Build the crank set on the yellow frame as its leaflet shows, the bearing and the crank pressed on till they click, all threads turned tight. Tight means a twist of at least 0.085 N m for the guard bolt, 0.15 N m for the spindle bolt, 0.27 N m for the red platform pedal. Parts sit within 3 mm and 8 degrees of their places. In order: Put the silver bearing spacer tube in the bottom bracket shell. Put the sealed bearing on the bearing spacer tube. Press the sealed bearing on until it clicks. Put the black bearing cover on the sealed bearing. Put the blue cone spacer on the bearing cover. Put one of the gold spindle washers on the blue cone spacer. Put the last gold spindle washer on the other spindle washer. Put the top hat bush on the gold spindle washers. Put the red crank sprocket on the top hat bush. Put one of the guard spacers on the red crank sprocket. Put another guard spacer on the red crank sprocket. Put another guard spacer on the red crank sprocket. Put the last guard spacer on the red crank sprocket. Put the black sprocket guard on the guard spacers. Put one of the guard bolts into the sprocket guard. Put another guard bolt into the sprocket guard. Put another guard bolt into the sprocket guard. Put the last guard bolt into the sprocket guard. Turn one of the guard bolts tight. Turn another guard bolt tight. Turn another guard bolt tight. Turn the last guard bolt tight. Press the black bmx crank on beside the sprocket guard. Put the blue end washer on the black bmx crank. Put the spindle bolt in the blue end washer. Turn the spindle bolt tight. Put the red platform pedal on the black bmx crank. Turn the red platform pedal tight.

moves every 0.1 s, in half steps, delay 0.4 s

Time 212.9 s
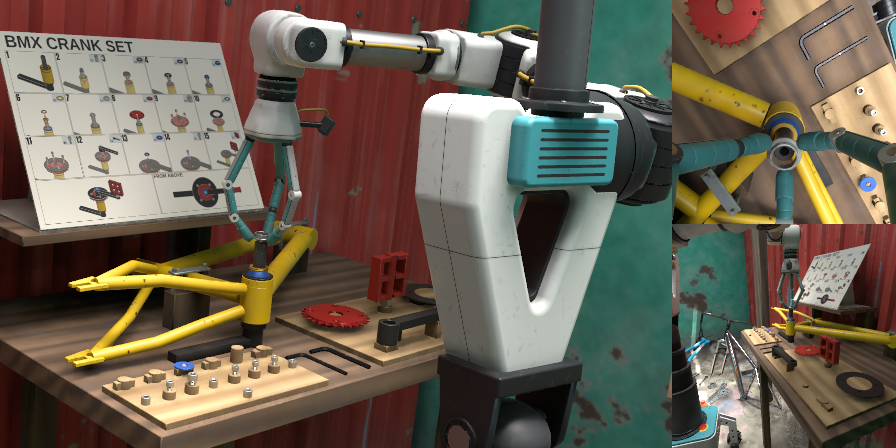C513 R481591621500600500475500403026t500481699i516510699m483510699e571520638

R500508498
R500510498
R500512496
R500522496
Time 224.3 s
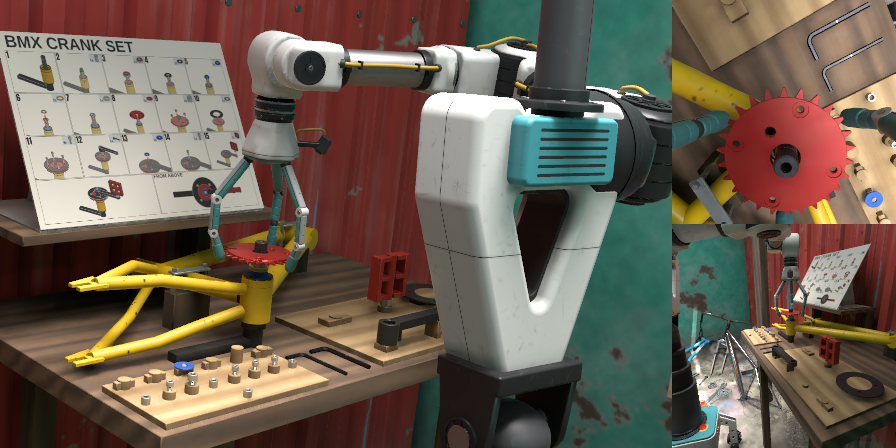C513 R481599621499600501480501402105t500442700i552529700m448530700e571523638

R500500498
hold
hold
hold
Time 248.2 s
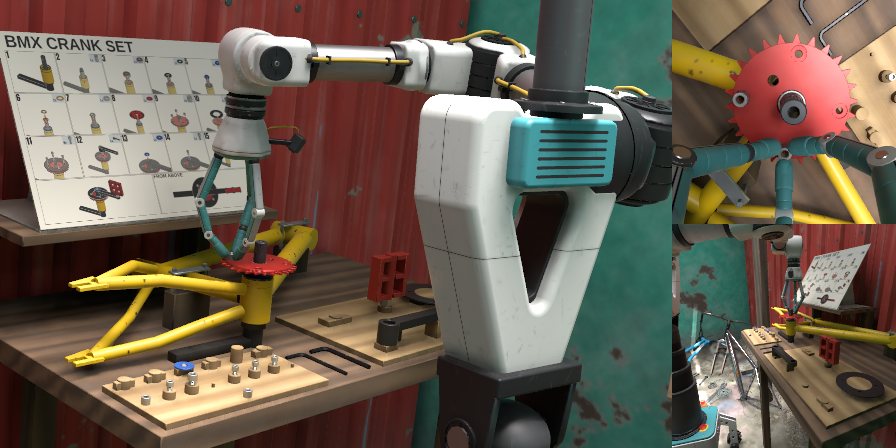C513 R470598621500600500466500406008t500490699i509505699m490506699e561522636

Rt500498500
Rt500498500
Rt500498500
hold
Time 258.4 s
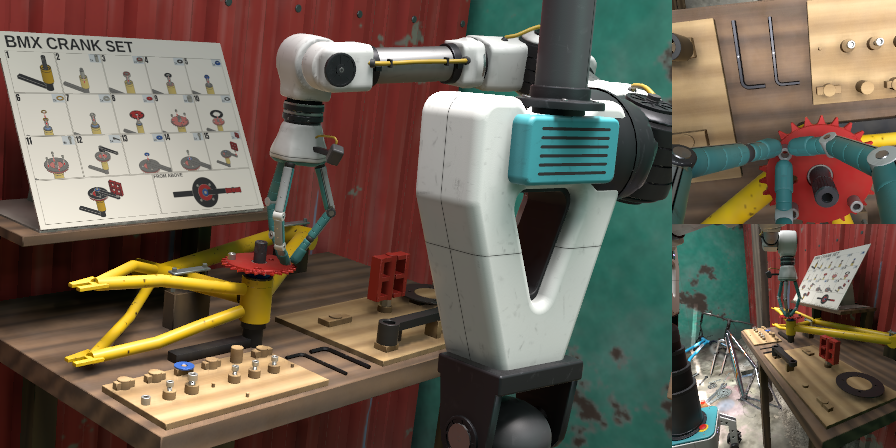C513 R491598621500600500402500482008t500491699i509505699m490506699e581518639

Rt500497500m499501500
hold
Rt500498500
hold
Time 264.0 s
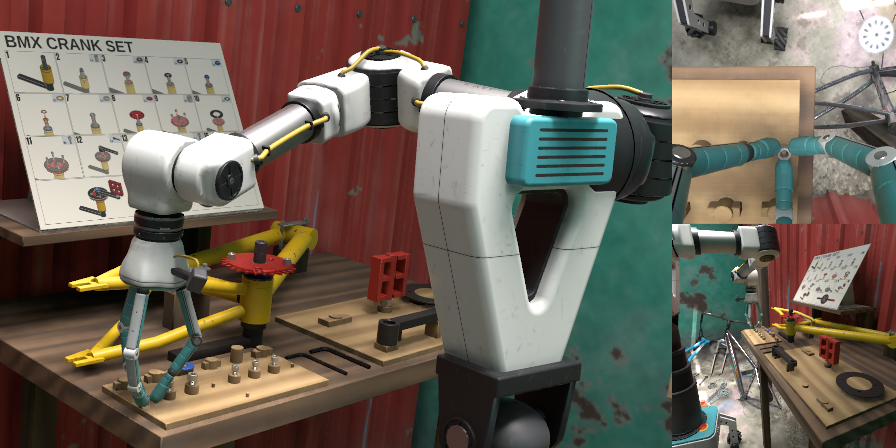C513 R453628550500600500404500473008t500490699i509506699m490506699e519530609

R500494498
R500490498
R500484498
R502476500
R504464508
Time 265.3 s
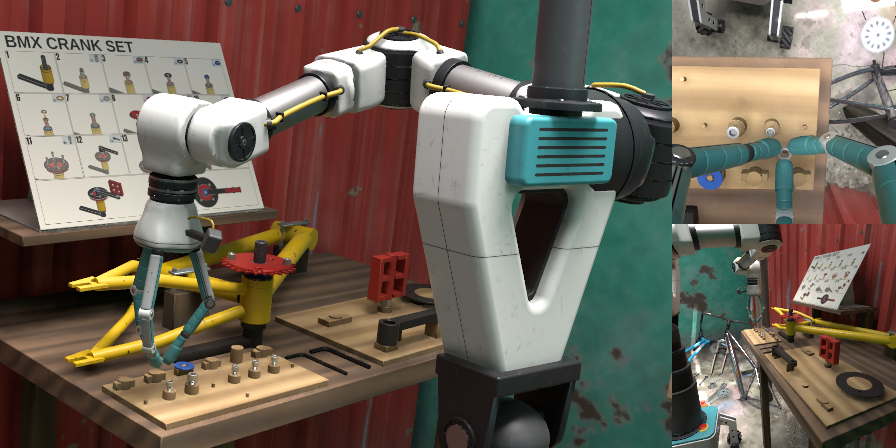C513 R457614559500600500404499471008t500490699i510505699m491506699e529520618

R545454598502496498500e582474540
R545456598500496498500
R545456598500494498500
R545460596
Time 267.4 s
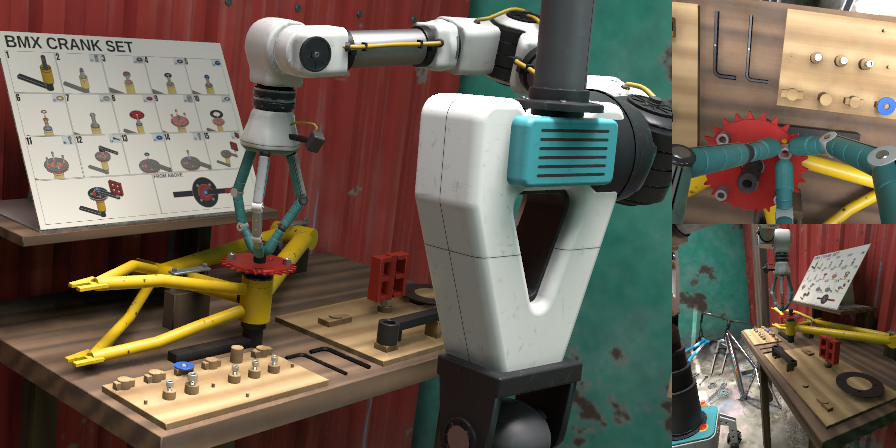C513 R481594611500600500408500462008t500490699i509506699m490506699e569513636

R500506496
R500504498
R500502498
hold
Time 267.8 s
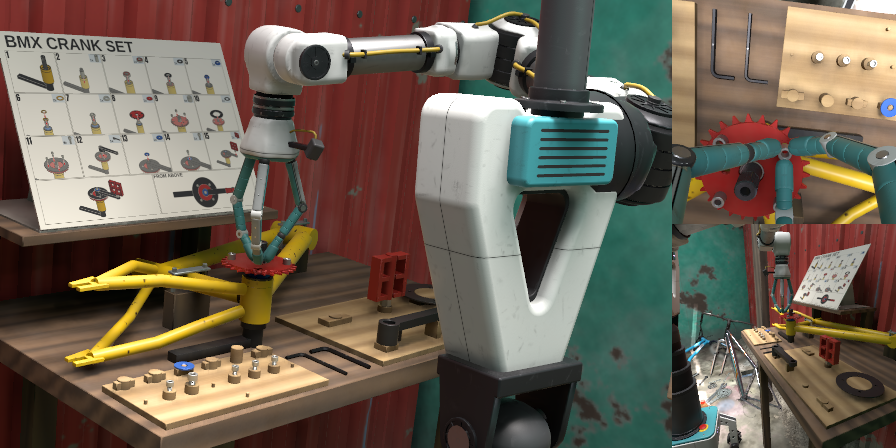C513 R481596611500600500408500462008t500490699i509506699m490506699e568514636

hold
hold
hold
R500500496500500502500
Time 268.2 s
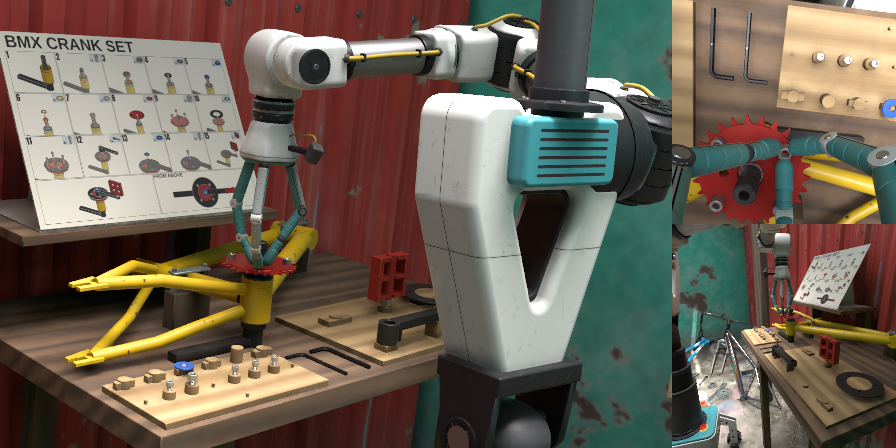C513 R481597611500600500408500462008t500490699i509506699m490506699e568515636

R500502496
R500504496
hold
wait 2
Rt500503500i496498499m504498499
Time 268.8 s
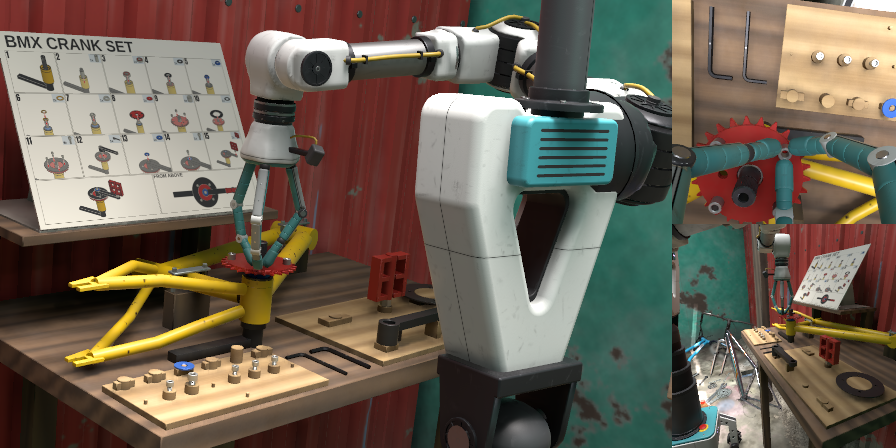C513 R481598611500600500408500462008t500490699i509506699m490506699e569515637

Rt500501500i499499500m501499500
Rt500499500i501500500m499500500
Ri501501500m499501500
Rt500498500i502501500m499501500
Rt500498500i502501500m499501500
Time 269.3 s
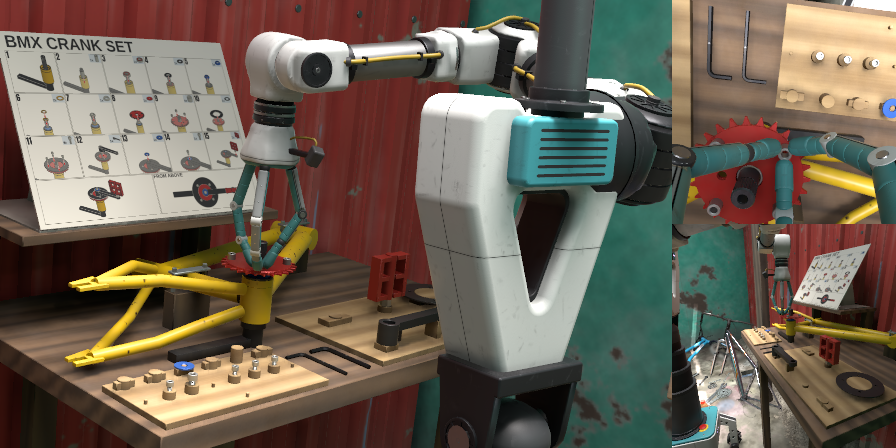C513 R481598610499600500408500462008t500490699i509506699m490506699e569515637

Rt500498500i501501500
Rt500498500
Rt500498500i501500500
Ri501500500m499500500
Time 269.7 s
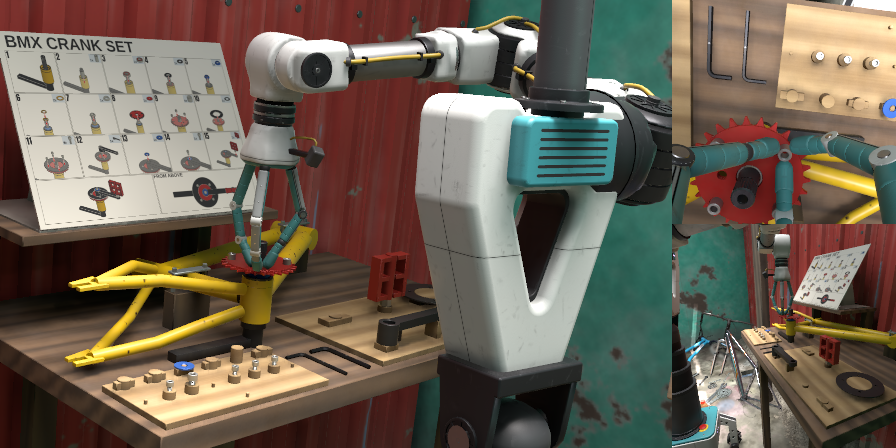C513 R481598611499600500408500462012t500488699i511507699m489507700e569515637

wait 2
R498496498
R498496500500500498500
R498496502
hold
R500496502500502500500
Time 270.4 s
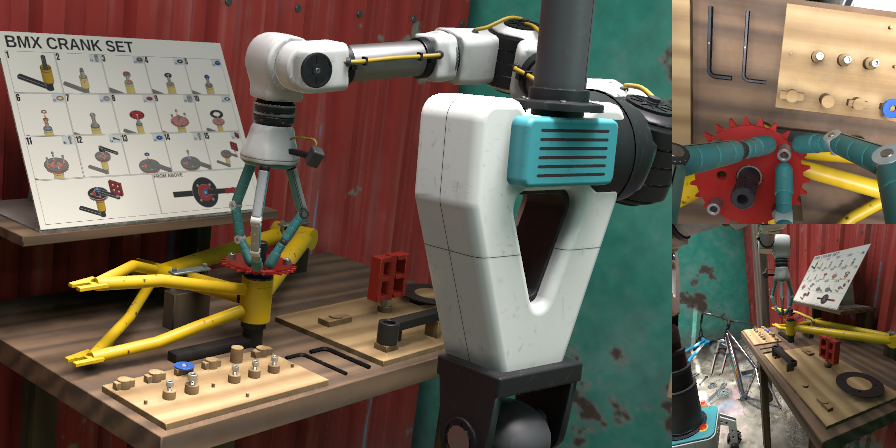C513 R481598610499600500408500462016t500485699i513507699m487507700e569515637

hold
R498498502
R498498500
hold
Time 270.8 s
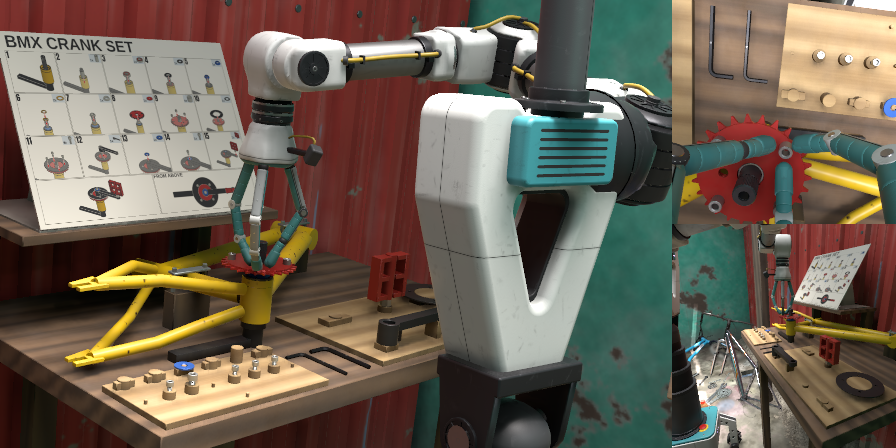C513 R481598611500600500408500462016t500485699i513507699m487507700e568515636

hold
R500498494
R499498490
R499498490
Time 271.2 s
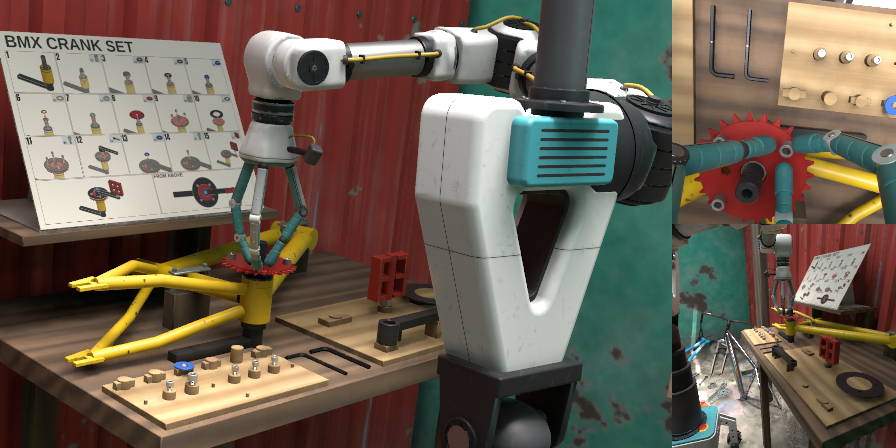C513 R481598612500600500407500462017t500485699i513507700m487507700e569515636

hold
hold
hold
R500484496t500494500i505503500m495503500
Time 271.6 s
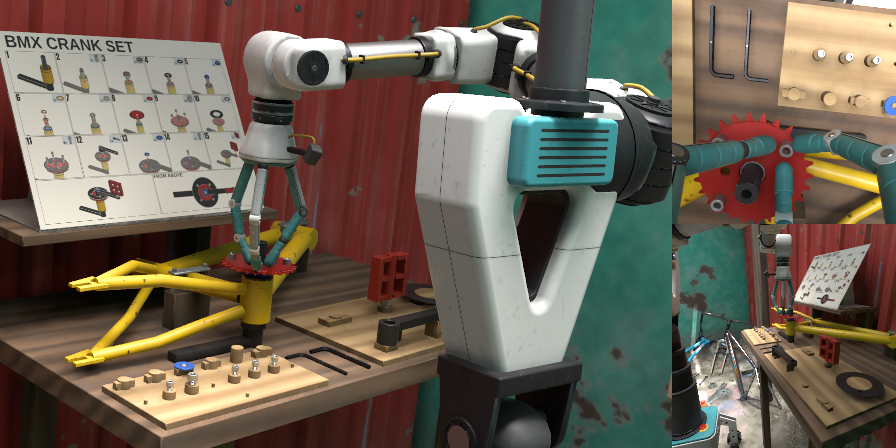C513 R481598611500600500407500462017t500485699i513507700m487507700e568515636

R502470498t500489500i510506500m490506500
R508450508t500485500i513508500m487508500
R521442521t500484500i514508500m486508500e532474500
R543450548t500484500i515508500m485508500e558476505
R564466571t500484500i515508500m485508500
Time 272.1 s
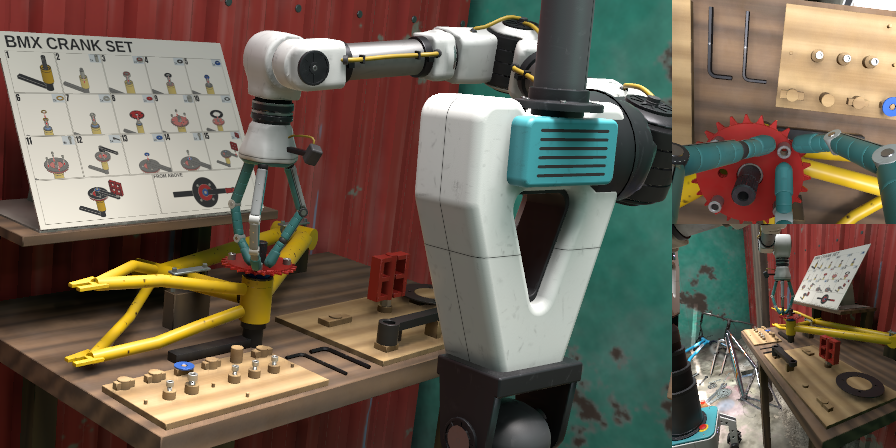C513 R481596611500600500407500462024t500481699i516509700m484509700e569514636

R579486588500502500500t500484500i515509500m485509500
R583500592t500483500i515509500m485509500
R583508594500502498500t500483500i515509500m485509500
R581512592500502498500t500484500i514508500m486508500e584522503
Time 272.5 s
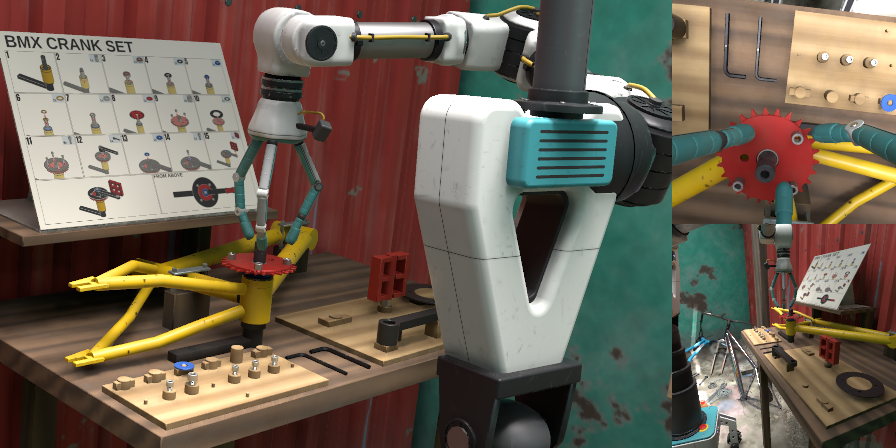C513 R484588615500600500407500462061t500462700i532518700m468518700e574511636

R581514592502504498500t500486500i513507500m487507500e582520500
R581516592e580518496
R581518592502504500500
R581522592
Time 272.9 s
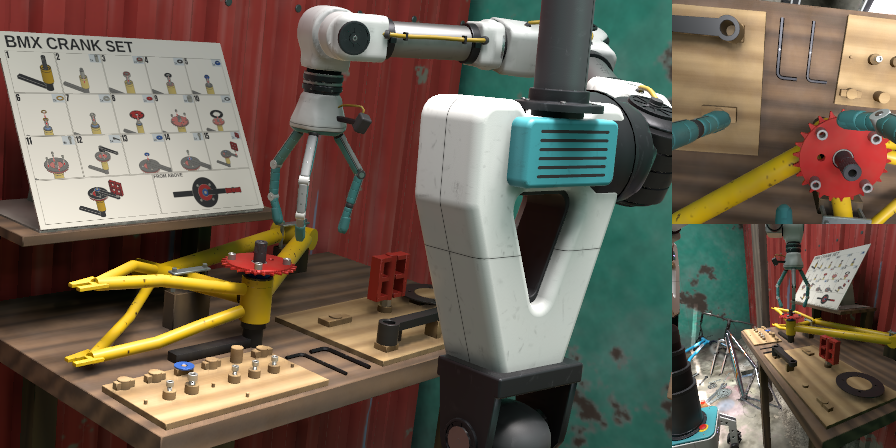C513 R501588634500600499407500463113t500437700i554531700m446531700e595514639

R579524592
R579526590502502498500e558524491
R579528590502504498500e548522491
R581530590e545518490
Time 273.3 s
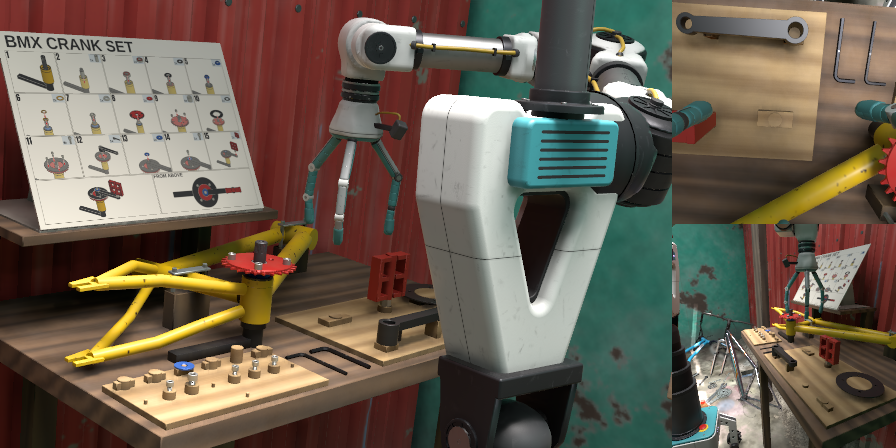C513 R514591649500600499406500465135t500426700i564537700m436537700e605517638

R581534590
R579534590502502500500
R577540586502504500500
R577542586
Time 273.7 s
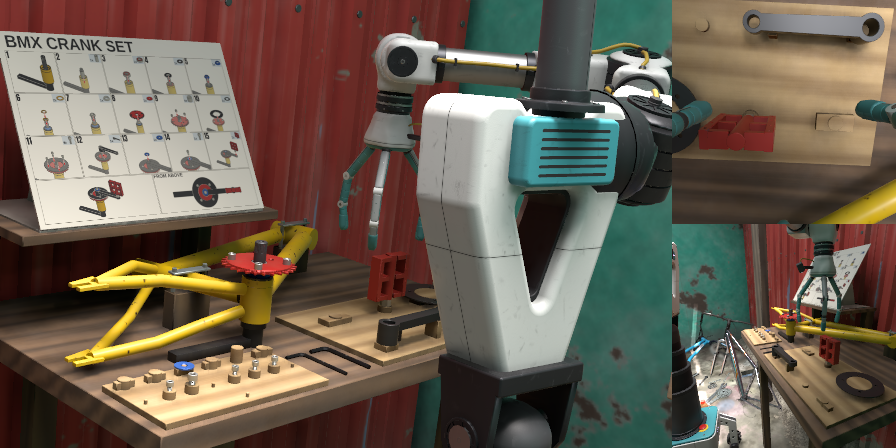C513 R531597668500600499406500467136t500426700i565537700m435537700e618522636

R573550582e512522497
R566556575502502500500e504520500
R549554553
R528546531
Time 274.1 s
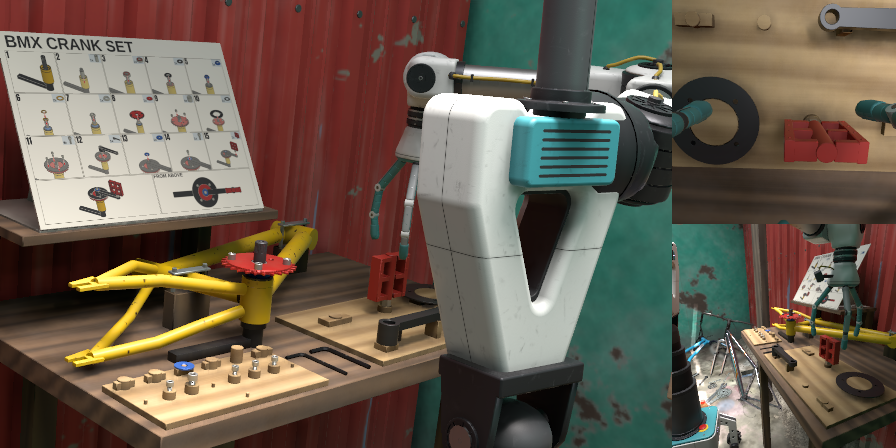C513 R543603683500600499405500468136t500426700i565537700m435537700e622526635

R511532509
R504522500
R500510496
hold
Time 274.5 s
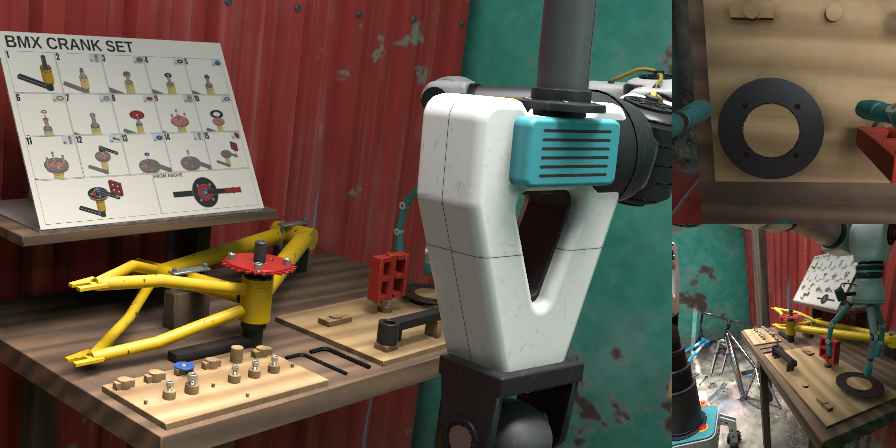C513 R556614698500600499405500470136t500426700i565537700m435537700e623530635

hold
hold
R500506498
R500520498
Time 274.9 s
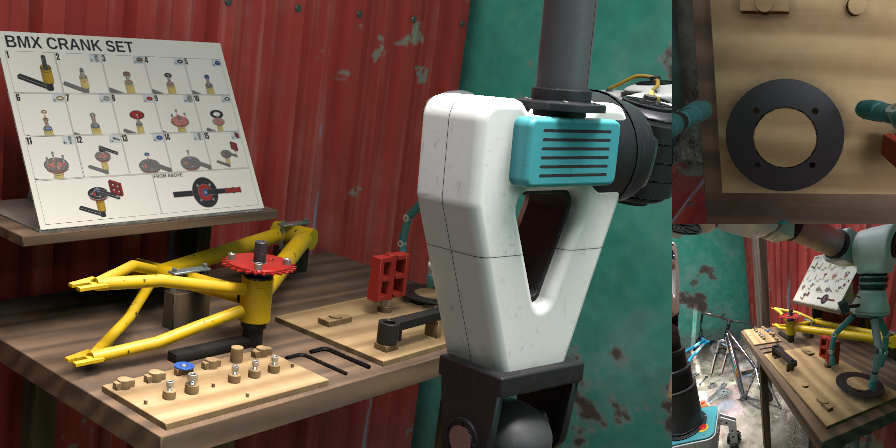C513 R557618699500600500405500470136t500426700i565537700m435537700e623531635

R498534496
R498540496
R500534496
R500524498
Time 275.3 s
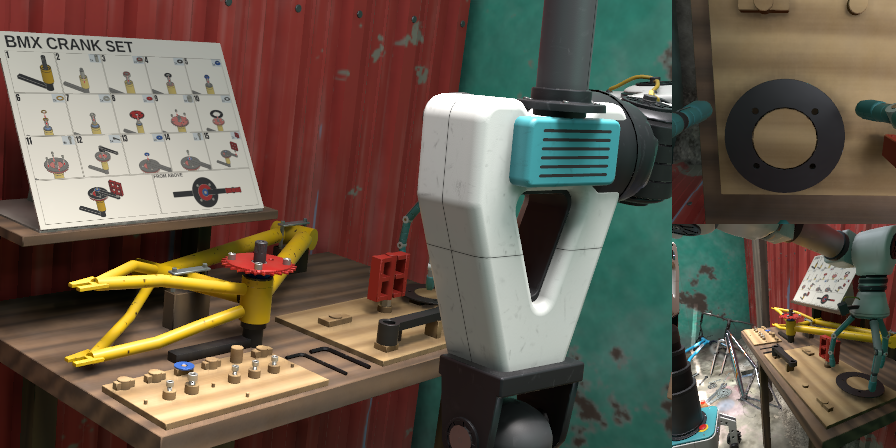C513 R557620699500600500405500470136t500426700i565537700m435537700e623532635

R500514498
R498508496
hold
R500498496
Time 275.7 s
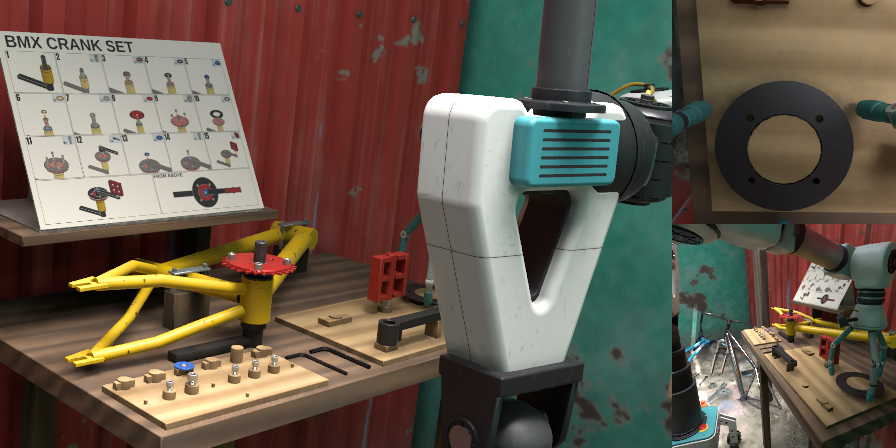C513 R557626698500600500405500470136t500426700i565537700m435537700e622534636

hold
hold
Rt500506501i495497501m505498501
hold
Rt500505500m504498500
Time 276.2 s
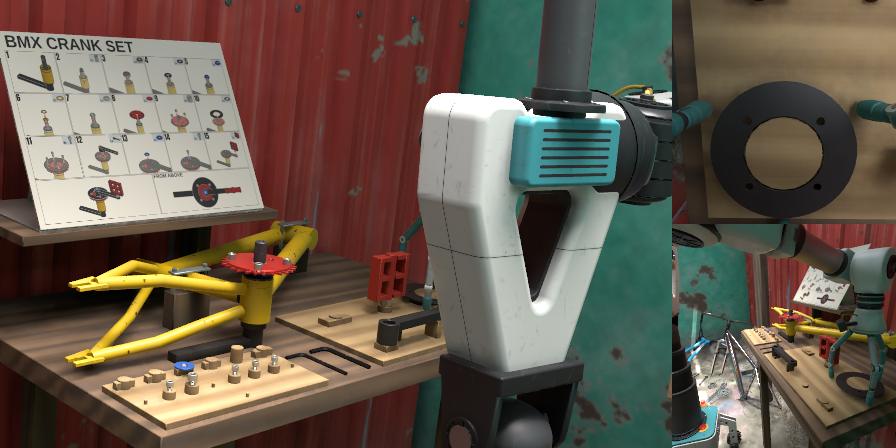C513 R557628698500600500405500470136t500426700i565537700m435537700e622535636

Rt500502500i498499500m502499500
Rt500502500m502499500
Rt500503500i498499500m502499500
Ri498499499
Rm502499499
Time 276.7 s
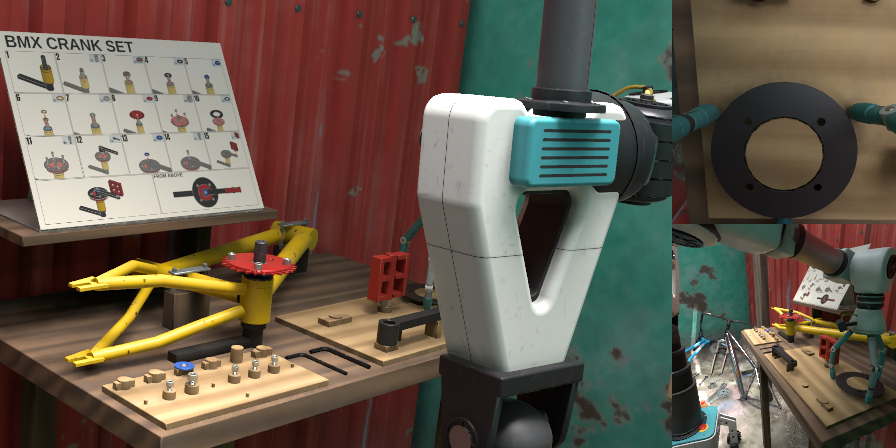C513 R557628698500600500405500470121t500434700i558533701m442534701e622535636

Rt500501499i498499499
Rt500500499i497499500m501498500
Rt500501499i495498500m503497500
Rt500503499i494498500m504496500
Rt500506500i494498500m505497500
Ri494497500m507498500
hold
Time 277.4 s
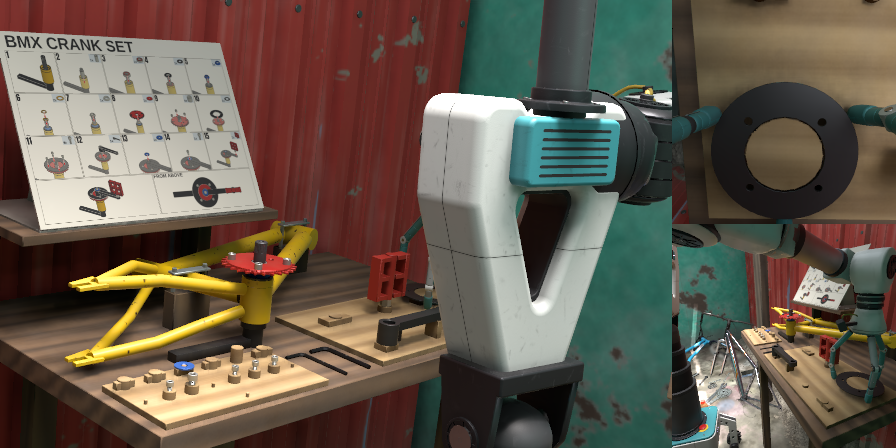C513 R557628698500600500405500470119t500434699i557533700m442533700e622535636

hold
hold
hold
R500492496
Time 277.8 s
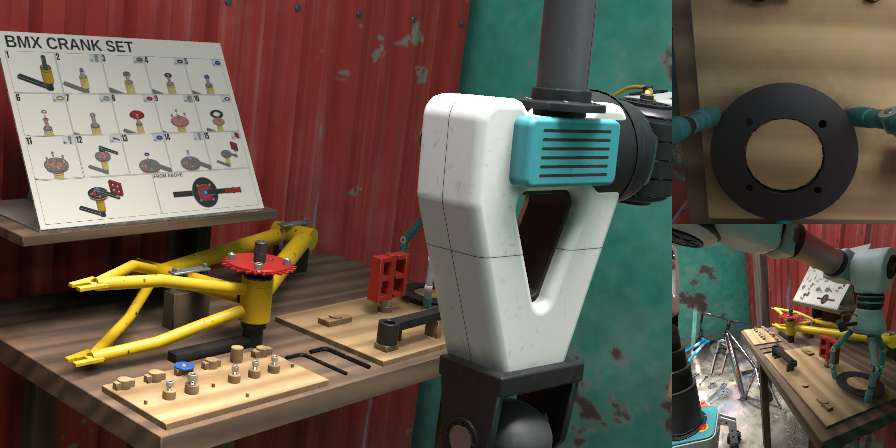C513 R557628698500600500405500470117t500436699i555533699m443533700e622535636

R500486496
R500478498
R500470498
R500454496e500484500
R498434494e500476500
R493406490e502466498
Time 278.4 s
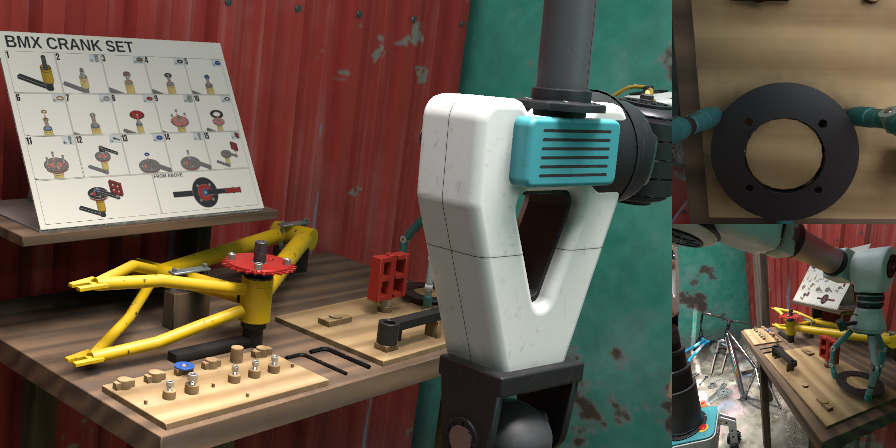C513 R557627698500600500405500470117t500436699i556533699m443533699e622535636

R485386483
R468382466
R453392448
R436408433
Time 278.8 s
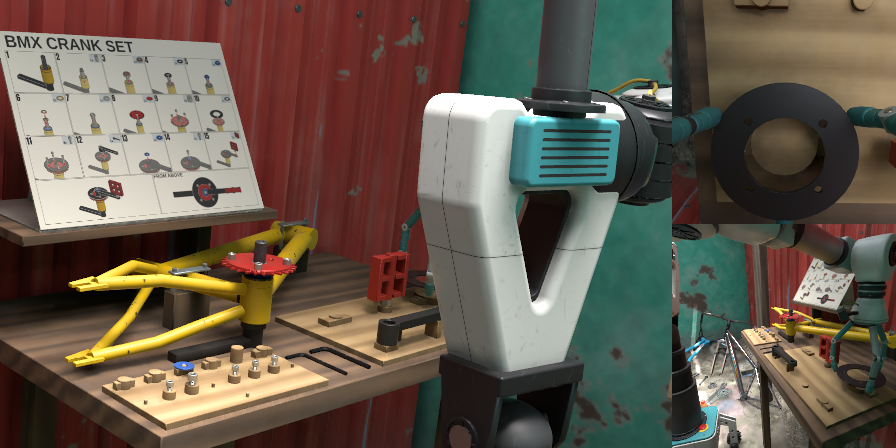C513 R557618698500600500405500470117t500436699i556533699m443533699e624530635

R426424422e478470505
R419438412e470472506
R415452408498500500500e464476508
R413464407e460478508
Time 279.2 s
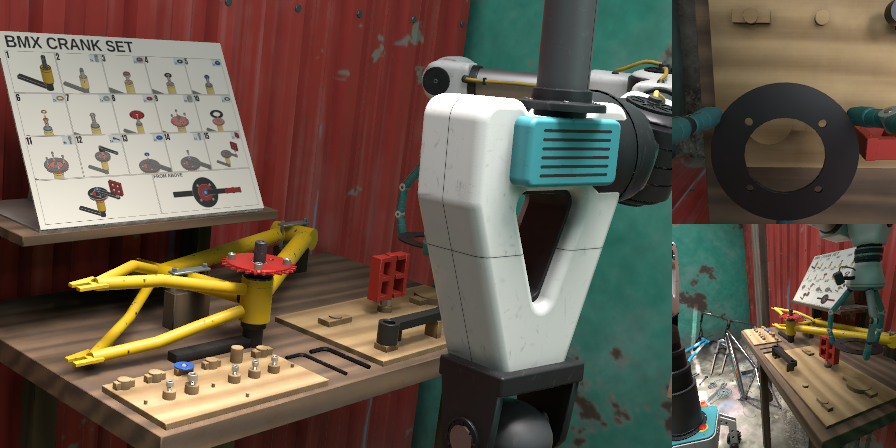C513 R550599692500600501405500470117t500436699i556533699m443533699e623524635

R409472407e451480511
R409478405e448478509
R409484403
R409488403
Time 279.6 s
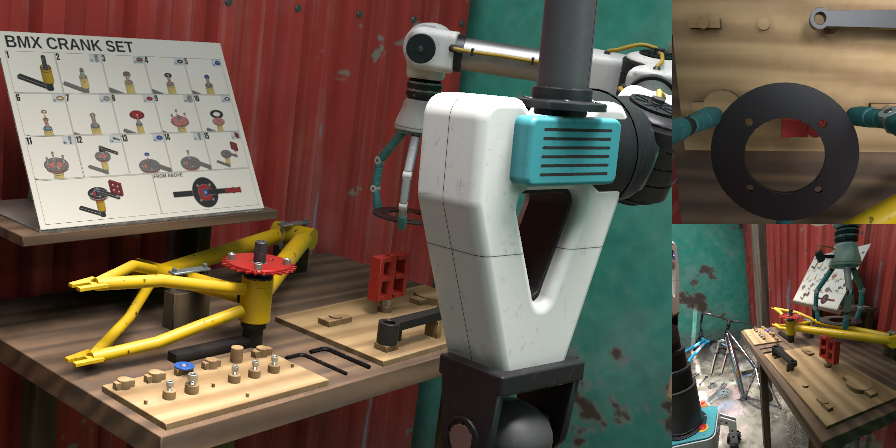C513 R536588677500600500405500470117t500436699i556533699m443533699e617519636

R409492403
R409498403500502500500e430488506
R409502403e422488504
R409506403e418488500
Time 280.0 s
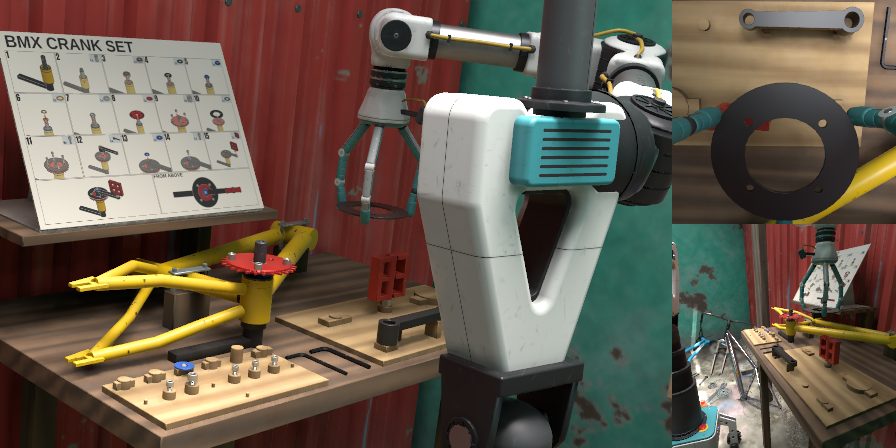C513 R521585662500600500405500470117t500436699i556533699m443533699e609516637

R409510403e418494498
R411516405e414496495
R415516410e417500492
R432516426e431502492
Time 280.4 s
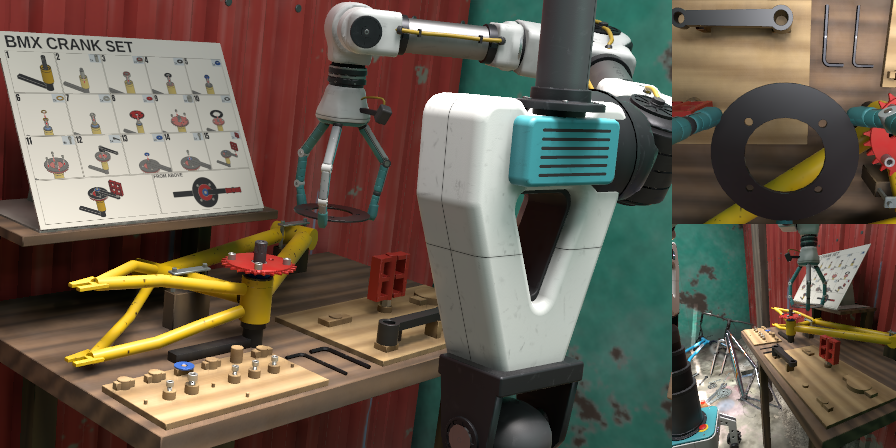C513 R502585643500600501404501471117t500436699i556533699m443533699e591512638

R453514446
R472510467
R485510481
R491504490498500502500
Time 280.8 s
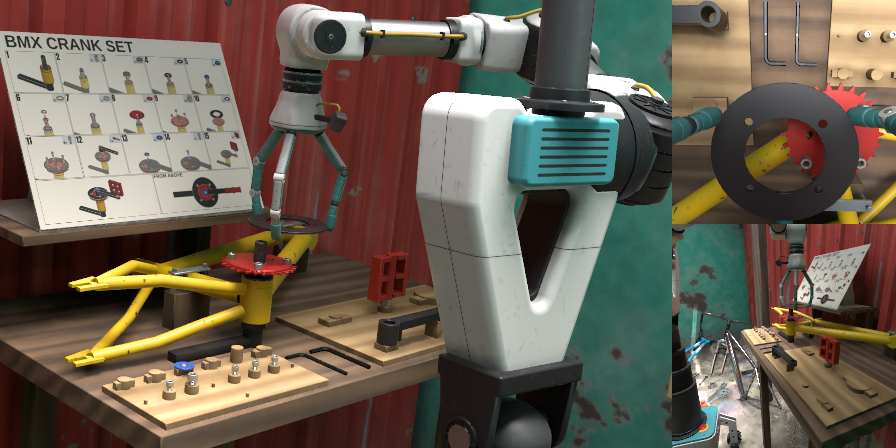C513 R486588627501600500404501471117t500436699i556533699m443533699e575511637

hold
hold
hold
hold
